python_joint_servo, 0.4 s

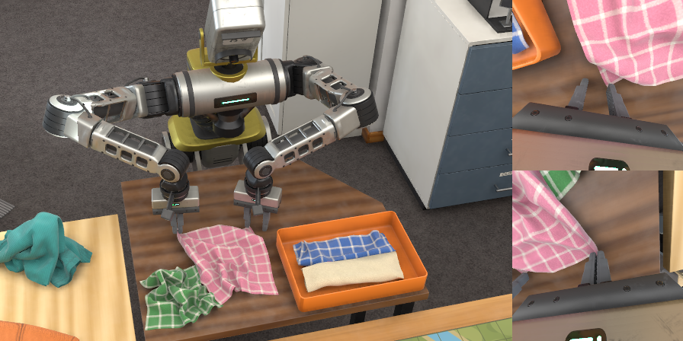R joints 127 51 -124 116 -71 78 -115, 387 -222 835, -1 0 -100, -17 -99 0, 2. L joints 109 10 -105 93 -72 77 -131, 405 -22 813, 0 -1 -100, -51 -86 1, 35. Torso joints 234. Base. Camera 1632 -407 2164, -71 22 -67, 28 96 2
right.servo_j([2.222, 0.897, -2.166, 2.027, -1.237, 1.362, -1.999])
right.gripper.move(0.002)
left.servo_j([1.896, 0.172, -1.838, 1.630, -1.253, 1.344, -2.292])
left.gripper.move(0.035)
torso.move(0.234)
base.move(0.000, 0.000, 0.000)

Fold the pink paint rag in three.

right.servo_j([2.222, 0.897, -2.166, 2.026, -1.236, 1.362, -1.999])
right.gripper.move(0.000)
left.servo_j([1.920, 0.232, -1.852, 1.753, -1.261, 1.325, -2.158])
